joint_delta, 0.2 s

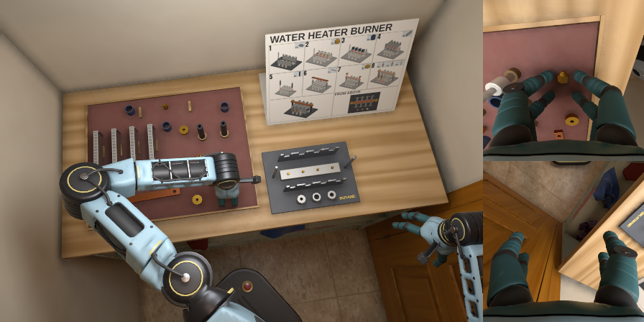R joints 78 18 -73 72 -105 99 141, 547 -77 135, 0 0 -100, 0 100 0, 112, tips 19 -66 131, 19 66 131, -19 66 131, -19 -66 131. L joints 84 104 -110 135 73 -71 83, 284 374 32, 0 -1 -100, -65 -76 0, 28, tips 19 22 132, 19 -22 131, -19 -22 131, -19 22 131. Torso joints 715. Base. Camera 150 175 1077, 21 22 -95, 73 -68 0

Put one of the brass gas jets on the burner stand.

L516482520506522506518501t500500500i500500500m500500500r500500500
